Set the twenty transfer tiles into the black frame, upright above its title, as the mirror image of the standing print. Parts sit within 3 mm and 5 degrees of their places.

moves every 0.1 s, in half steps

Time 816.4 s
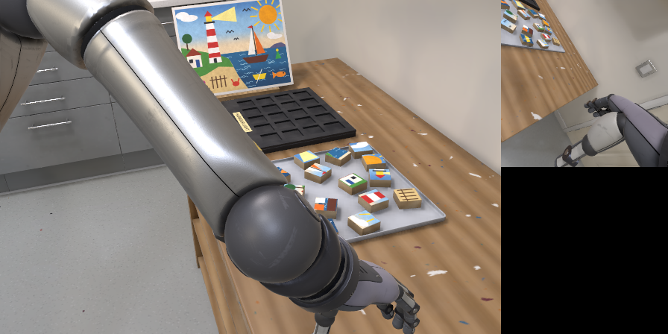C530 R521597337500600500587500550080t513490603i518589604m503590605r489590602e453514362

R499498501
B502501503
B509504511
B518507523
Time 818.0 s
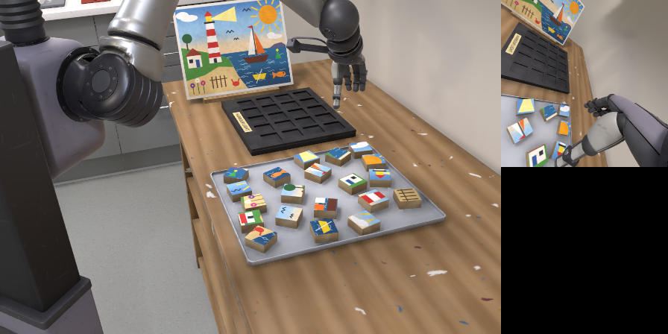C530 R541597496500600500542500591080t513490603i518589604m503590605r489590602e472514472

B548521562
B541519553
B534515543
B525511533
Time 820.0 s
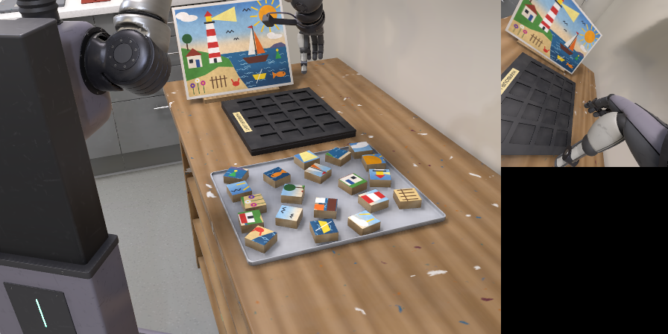C530 R529597541500600500526500597080t513490603i518589604m503590605r489590602e463514510

E427573
hold
hold
hold
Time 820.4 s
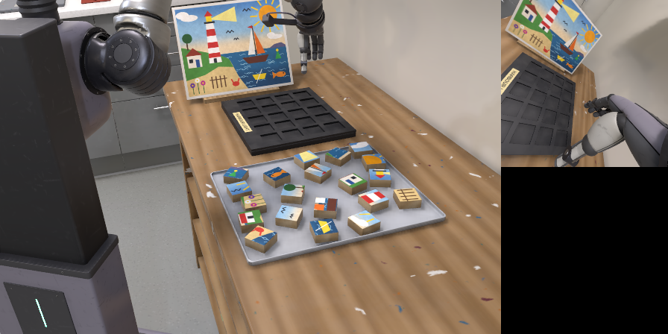C530 R529597541500600500526500597080t513490603i518589604m503590605r489590602e463514510

hold
hold
hold
hold
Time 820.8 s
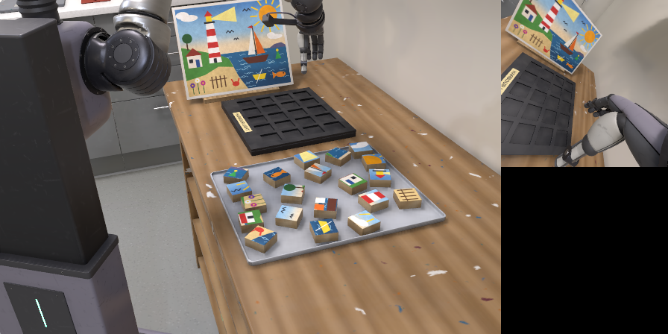C530 R529597541500600500526500597080t513490603i518589604m503590605r489590602e463514510

hold
Ri501500500r500491501
Rm501500500r500464495
Ri502500500m502500500r502447473
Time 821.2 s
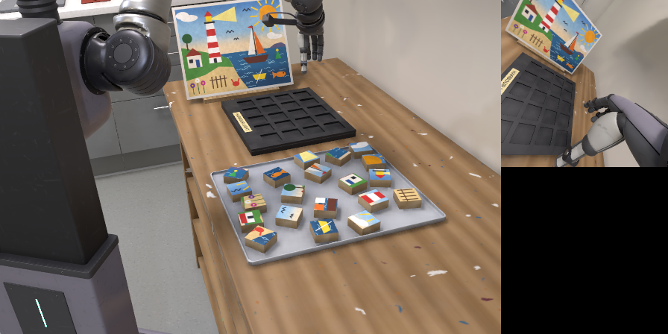C530 R529597541500600500526500597080t513490603i519589604m504590605r489565601e463514510

Rr502457456
Rr502481464
Rr501496482
Rr500499494
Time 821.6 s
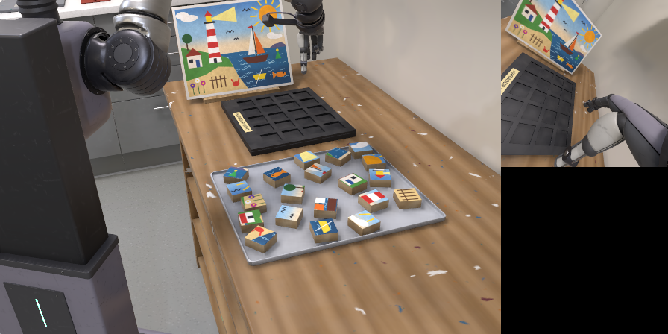C530 R529597541500600500526500597080t513489603i520589604m505590605r492533560e463514510

Rt500501500i500499500m500499500r500500495
R499502491500496500500t500509501i500488501m500491500
R505510478500492500500t500512501i500485501m500488500
R514524448500482500500t500515501i500487500m500488500
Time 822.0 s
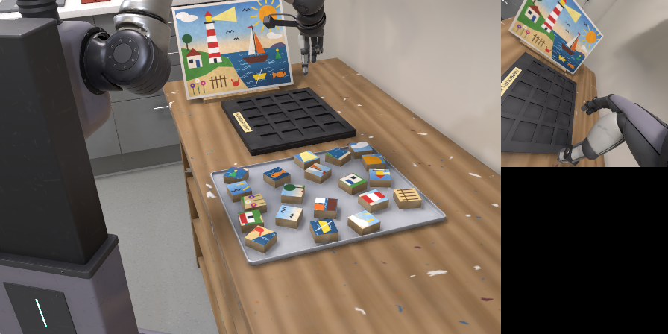C530 R529598540500600500524500597070t513497604i520578605m505582605r491533556e464514509

R525540417500470500500t500507500i500496500m500489500
R532554391500458500500t500505500i500497500m500495500
R537564373500450500500t500501500i500499500m501500500
R538568363500446500500t500510500i500494500m500498500r500500499
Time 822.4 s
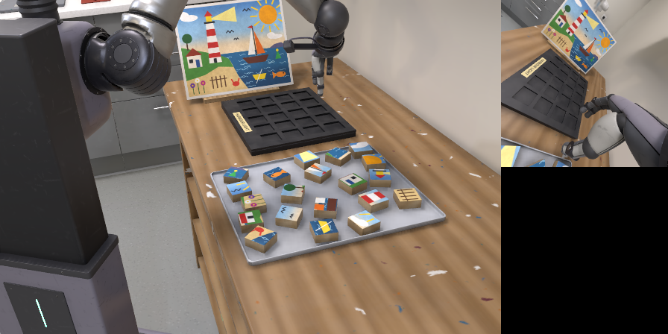C530 R534605524500600500504500600055t513505605i520572605m505573605r491533556e478516503

R540570360500446500500t500501500i500499500m500499500r500501500e613548431
R539572358500446500500t500510499i500495500m500494499r500500499
R540578360500446500500t500498500i500501500m500499500r500500501
R538584361499448498500t500497500
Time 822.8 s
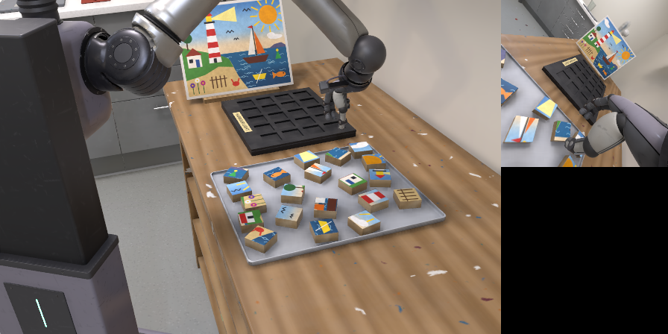C530 R542619499500600500470500595046t513511604i520569605m505570605r491534555e496525492

R537586366499450498500
R531578387499456498500
R523564414500466500500i500501500
R513544446500480500500
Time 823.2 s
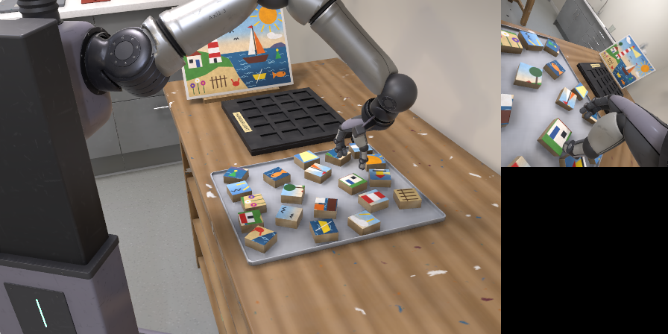C530 R547631481500600500449499586051t513508605i520571605m505571605r491534556e508539483

R506524472
R501508490499496498500
hold
hold
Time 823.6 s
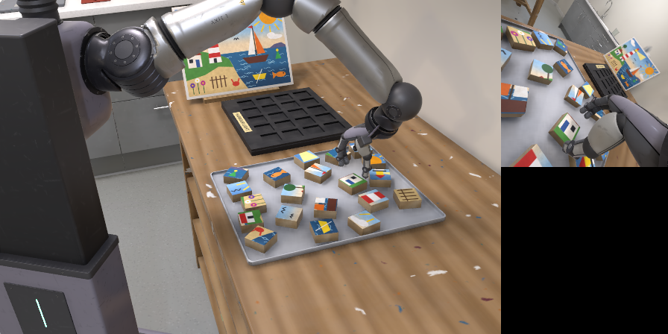C530 R547634479500600500446500584051t513508605i520571605m505571605r491534556e510543481

hold
hold
hold
R497498502
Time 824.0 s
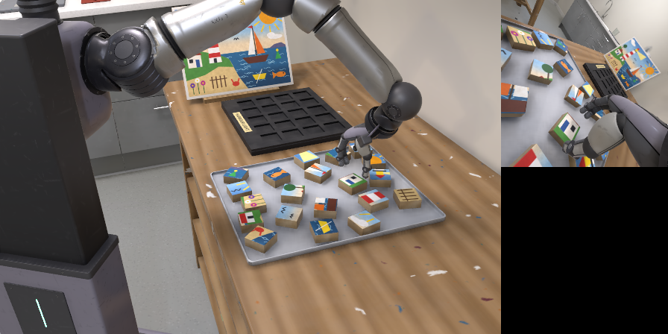C530 R547634479500600500446500584051t513508605i520571605m505571605r491534556e510543481

hold
hold
hold
R498500501
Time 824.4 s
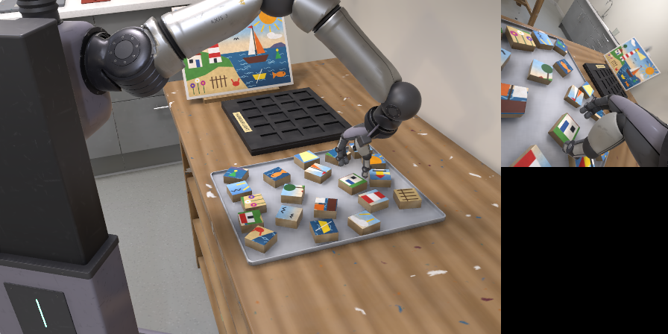C530 R547633479500600500446500584051t513508605i520571605m505571605r491534556e509542481

R500514500
R502532496500498500500e511524481
R502540496
R502538496
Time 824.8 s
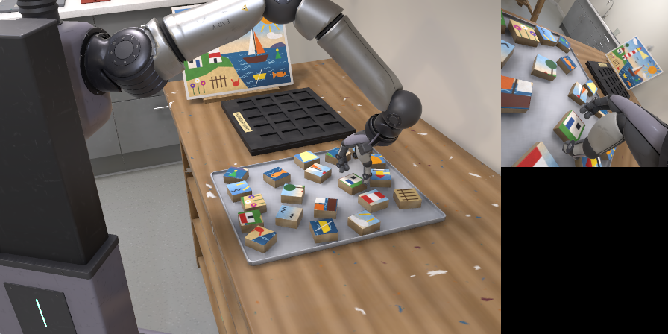C530 R548638479500600500446500584051t513508605i520571605m505571605r491534556e511545479

R499528498
R497518499
R498510501
hold
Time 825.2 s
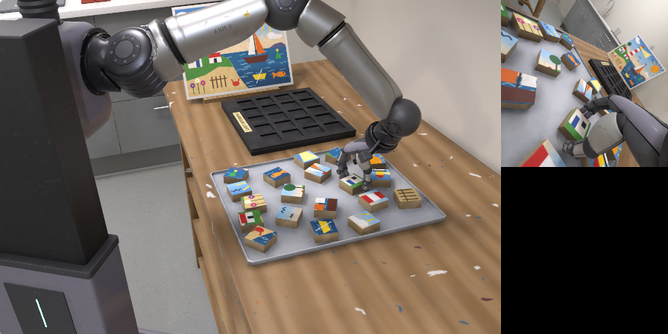C530 R548642479500600500445500584051t513508605i520571605m505571605r491534556e512548478

hold
hold
hold
R497500499t500505500i500495500m500495500
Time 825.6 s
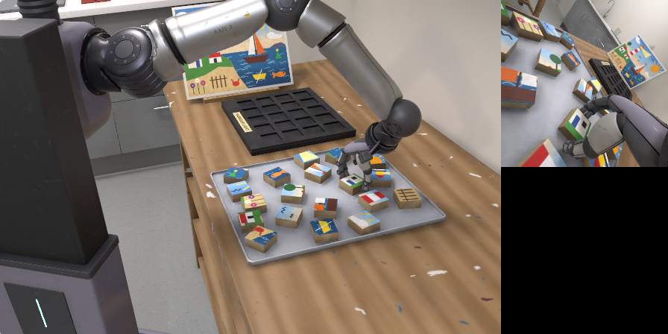C530 R548642479500600500446500584051t513508605i520571605m505571605r491534556e512548478

R497502499
Rt500505500i500495500m500495500
Rt500504500i500496500m500496500
R498494501t501516498i499492499m500492498r500500498
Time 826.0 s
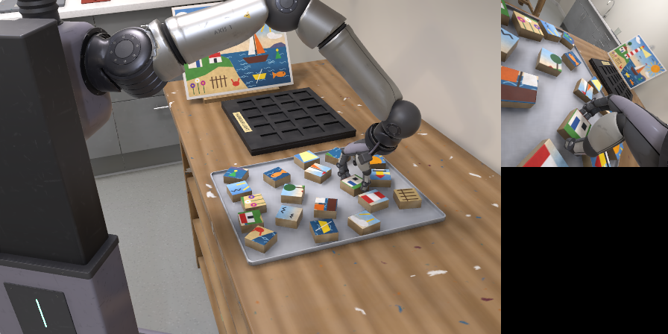C530 R548642479500600500446500584041t513512605i520566605m505566605r491534556e512548478

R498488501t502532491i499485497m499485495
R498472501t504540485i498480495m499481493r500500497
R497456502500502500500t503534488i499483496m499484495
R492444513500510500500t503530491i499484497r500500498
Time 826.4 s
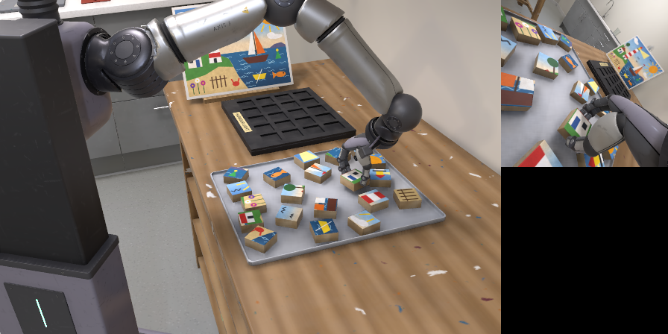C530 R548638479500600500446500584038t513515604i520565605m505565605r491534553e511546479

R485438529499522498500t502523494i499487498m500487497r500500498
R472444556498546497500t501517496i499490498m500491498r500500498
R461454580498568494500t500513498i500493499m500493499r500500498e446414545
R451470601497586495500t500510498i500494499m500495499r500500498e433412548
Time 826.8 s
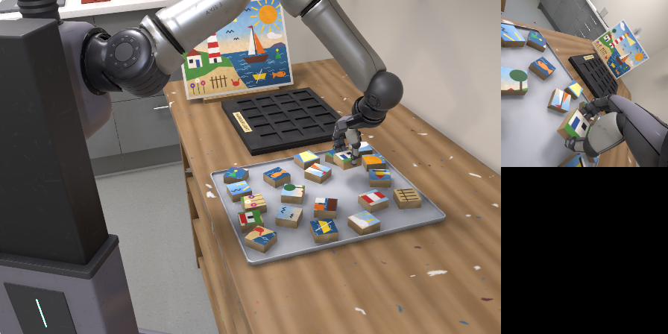C530 R544630488502600499470502595039t513513605i520565605m505565605r491534550e505535485

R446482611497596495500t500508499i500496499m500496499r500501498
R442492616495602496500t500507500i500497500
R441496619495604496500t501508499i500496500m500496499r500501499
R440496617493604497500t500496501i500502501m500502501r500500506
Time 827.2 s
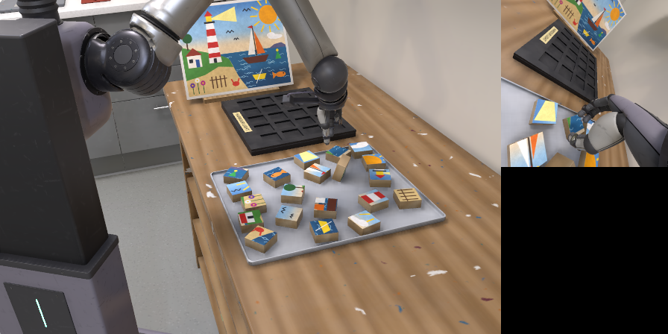C530 R536628507504600495526504597027t513521604i520561605m505561604r491535549e493523493

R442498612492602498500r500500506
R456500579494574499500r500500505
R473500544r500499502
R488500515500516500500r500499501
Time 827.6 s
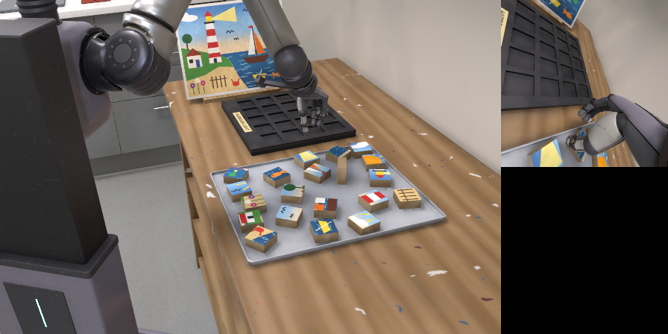C530 R529628520502600491560506579035t513516605i520563606m505564605r491534555e480519504

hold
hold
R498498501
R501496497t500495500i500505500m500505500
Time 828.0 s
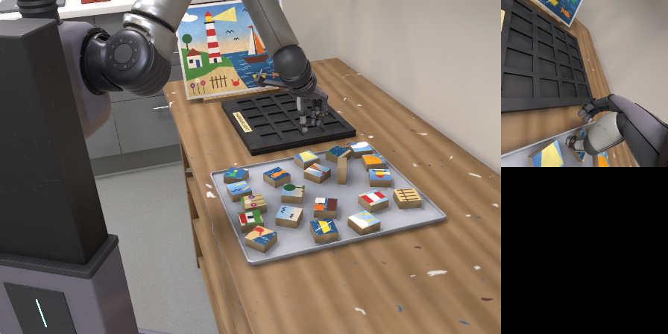C530 R529628520501600491561506579036t513515605i520564606m505564605r491534555e479518504

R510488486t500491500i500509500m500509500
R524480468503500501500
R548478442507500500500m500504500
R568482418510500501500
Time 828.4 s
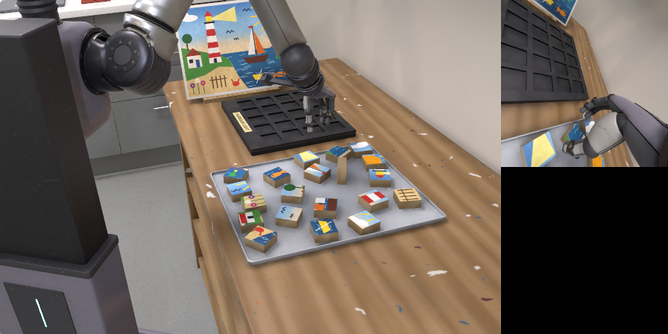C530 R534625514501600493561504579052t513507605i520572606m505572605r491534555e482517499

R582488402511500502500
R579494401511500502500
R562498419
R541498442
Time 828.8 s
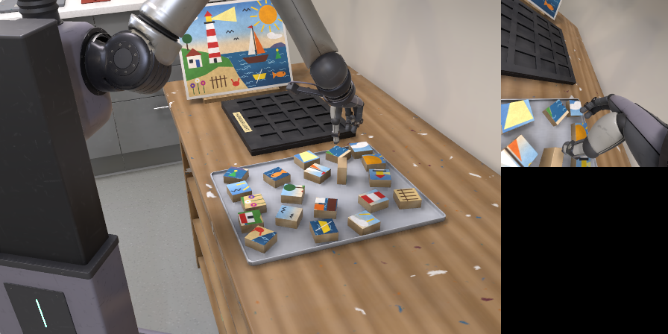C530 R546625500500600499561501579053t513506605i520572606m505572605r491534555e492519487

R523498469502500499500
hold
hold
hold
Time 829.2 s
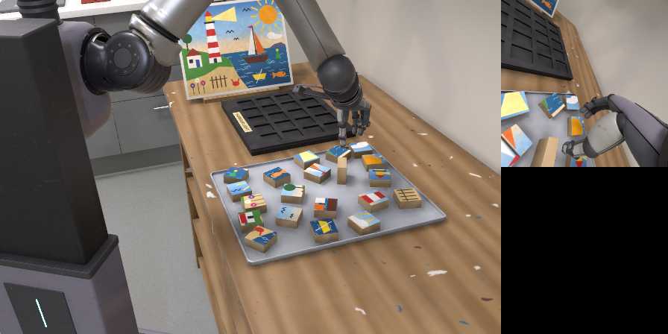C530 R548625497500600500561500579053t513506605i520572606m505572605r491534555e494520485

hold
R499498498504496507500
R500498493511488514500
R505500485522476531500
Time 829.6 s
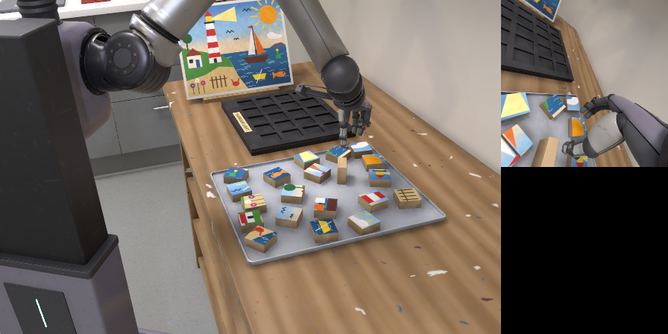C530 R548624497496600503558500581053t513506605i520572606m505572605r491534555e495521484

R506502477531466547500
R506506470533456562500
R504508466531452570500
R503514465526450574500
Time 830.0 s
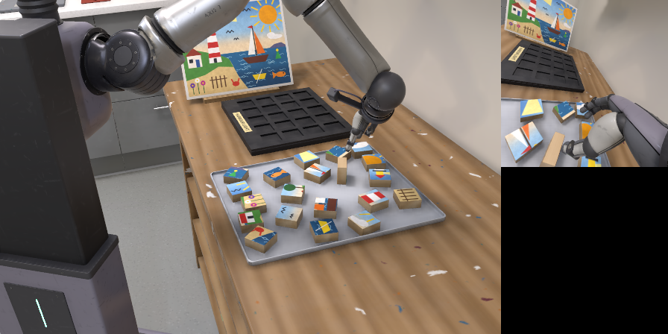C530 R549625494467593515540499591053t513506605i520572606m505572605r491534555e506534478

R501520468521452572500
R501524473514462558500
R502524477508474542500
R502516484505486523500
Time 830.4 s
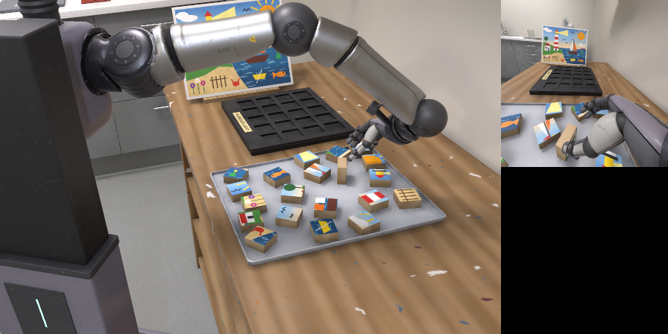C530 R548629489432572511517501599053t513506605i520572606m505572605r491534555e514557469

hold
hold
R498498501
hold
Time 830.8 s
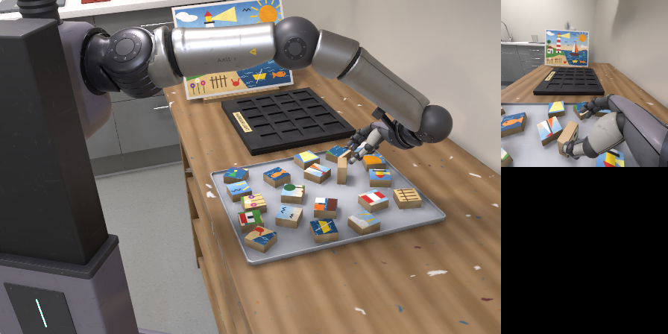C530 R548630488430570511515500599053t513506605i520572606m505572605r491534555e515562466

hold
R497518502
R492536503
R485544503
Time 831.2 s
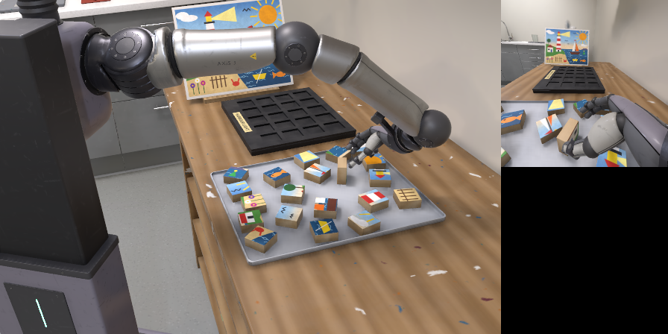C530 R548633488430570511515500599053t513506605i520572606m505572605r491534555e515564465

R479536504
R478524503
R481516503e498496494
hold
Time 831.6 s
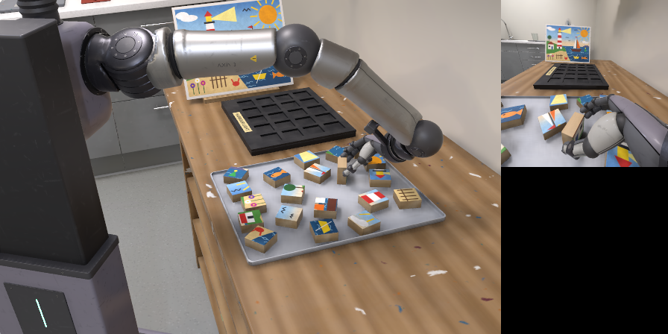C530 R545638489430570511515500599053t513506605i520572606m505572605r491534555e515565465

hold
R496500501
hold
hold
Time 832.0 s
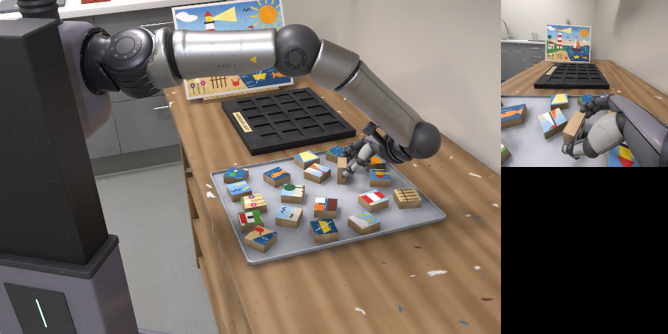C530 R545638489430570511515500599053t513506605i520572606m505572605r491534555e515565464

R497498502499498498500t500507500i500496500m500495500
R494500502t500509500
Rt500503500i500496500m500495500
R496498501t500503500i500496500m500495500
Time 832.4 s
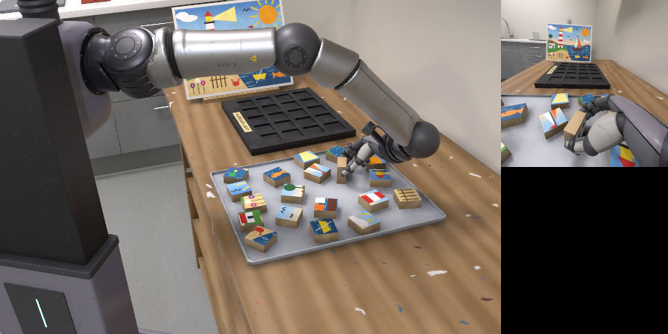C530 R545638489430571510514500599043t513512605i520569606m505568605r491534555e515564464

R498494501t500498500i500495500m500499500
R498486501t501515497i499493499m500493498r500500499
R498472501t503532490i499486497m500486495r500500498
R496456501t504541484i498482496m500481494r500500497
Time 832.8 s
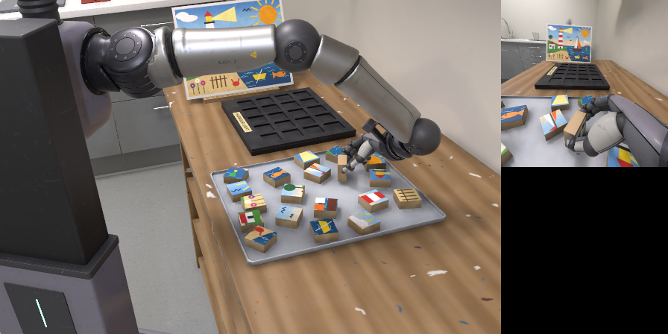C530 R545636489430571510514500599038t513515604i520566605m505565605r491534554e515563465

R496446501t503534488i499484496m499484495
R497444499t502527492i499487497m499486496r500500498
R497458499t501520495i499490498m499489497r500500498
Rt500514497i500494499m500493498r500500498
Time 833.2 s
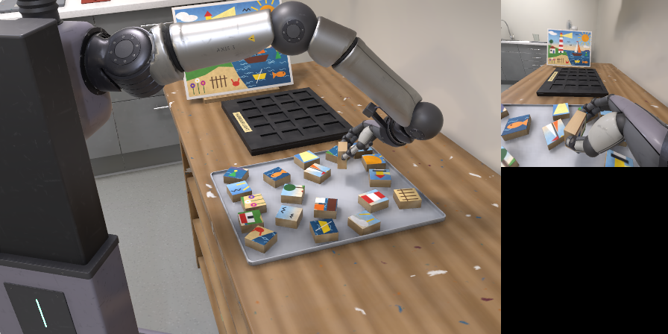C530 R545629489430571510514500599038t513515604i520566605m505566605r491534552e514556469

Rt500510498i500496500m500495499r500500498
Rt500506499i500497500m500497499r500501498
Rt500505500i500497500r500501498
Rt500509499i500495500m500495499
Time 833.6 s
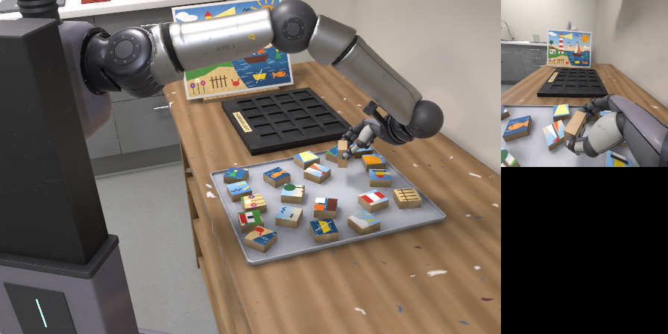C530 R544628489430571510514500599040t513513604i520566605m505566605r491535549e514556469

R496492501502504496500t501518497i499492499m500491498r500501499
R494484499505510490500t501523494i499489498m500489497r500501499
R492476495512522475500r500501499
R488472489518536457500t501523494i499488498m500487497r500501499
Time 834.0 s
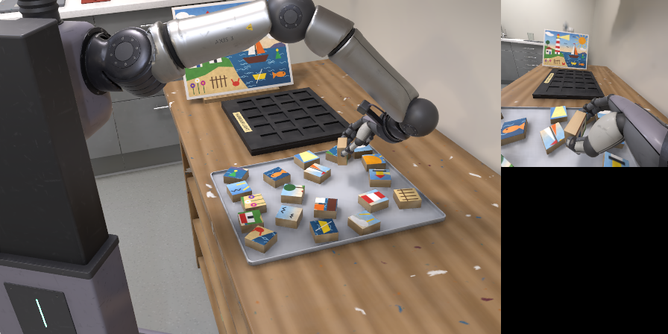C530 R544626489437575518521495598038t512515604i520566605m505566605r491536548e513551470

R482474483520550439500t501521495m500488497
R479478478517560427500t501520496i500489499m500489498e456400524
R478482476508566421500t501518497i500491499m500490498e454412535
R476488478497568418500t501515497i500492499m500491498e455428544
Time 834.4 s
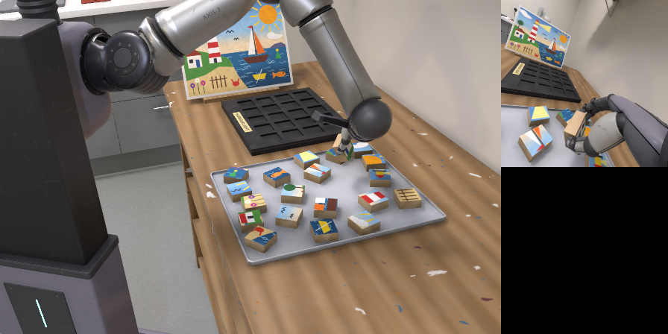C530 R543623487480590540545472585039t512514605i520565605m506565605r491536547e507535473

R484492482482568421500t501513498i499494499m500493499e454440554
R490496485466568426500t501511498i499495499m499494499e453448559
R505498490450568435500t501510498i499496499e450456573
R520502494437568448500t502511499i499495500e442468595
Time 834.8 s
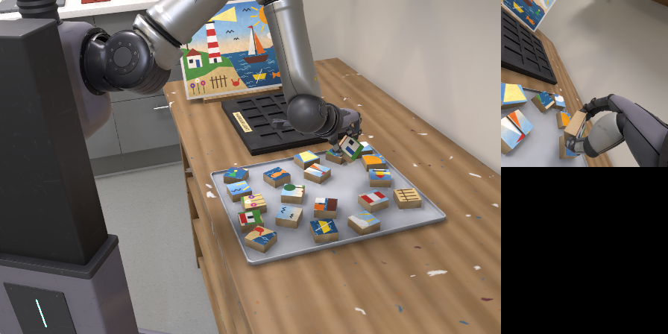C530 R544622484531593521561464570040t512513604i520566605m505566605r491536547e499525482

R522508497426568463500t502516497i500493499m500492498
R510518501420568476500t502520496i499490499m500490498
R486532500419566489500t501520496
R459550496421564499500
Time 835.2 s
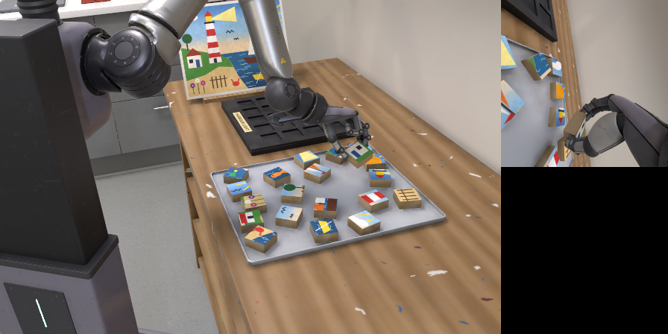C530 R546625482541585466581483556039t513514604i519565605m505565605r491536547e487526506

R445572493432554506500t501518497i500491499
R451592494448542508500t500517497i500492499m500492498
R465588497468528506500t500515497i500493499
R479560497483516504500t500514498i499494499m500493498
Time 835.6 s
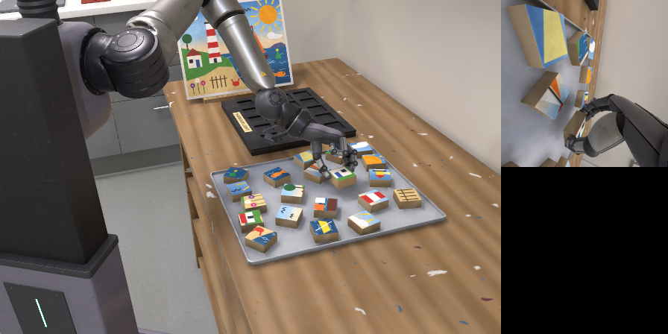C530 R539638480527572436592499538039t513514604i520565605m505565605r491536547e471547530

Rt500513498
Rt500512498m500494498
Rt501513498
R500498500t501515497i500494499m500493498
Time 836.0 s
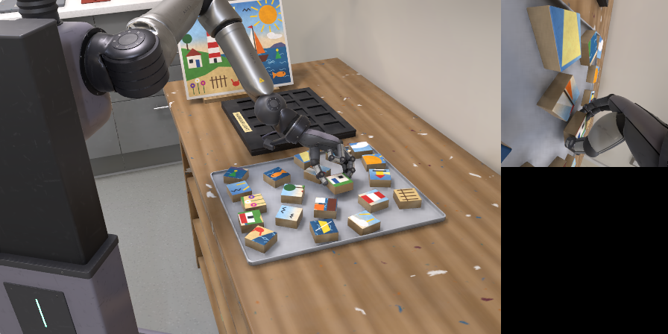C530 R538640480526571434593500536039t513513605i520565605m505565605r491536547e469552532

R500500500t501517497i500493499m500492498
R500504500
R499508498t501517497i499492499m499491498
R497510499
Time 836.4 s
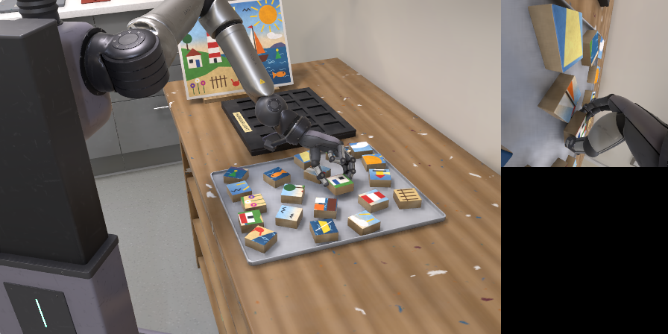C530 R538641480526571434593500536039t513514604i520565605m505565605r491536547e469553532

R497512499
R498512501
R498510501
R498508501
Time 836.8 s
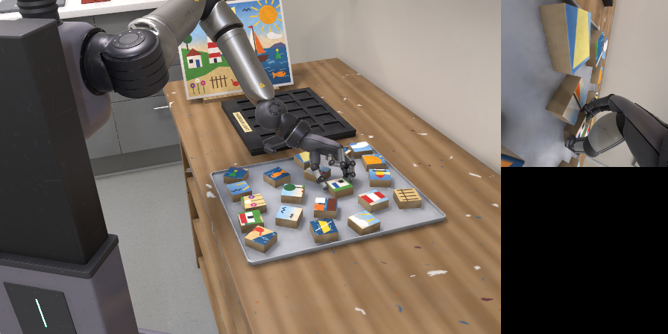C530 R538643480526571434593500537039t513514604i520565605m505565605r491536547e470555533

hold
hold
R499498498
hold
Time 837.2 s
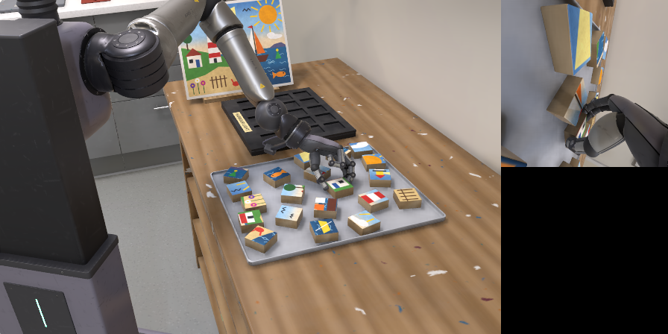C530 R538643480526571434593500537039t512514604i519565605m505565605r491536547e470556533

hold
hold
hold
hold
